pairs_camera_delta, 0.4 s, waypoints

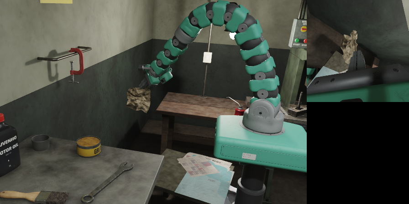R -63 -87 1531, -53 52 67, -34 -85 40, 1. Camera 1526, 5 -94 -33

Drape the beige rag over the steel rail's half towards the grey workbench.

position x=-33 y=-82 z=-58 rotation rx=+9.1 ry=-9.0 rz=+1.5 grip=-1
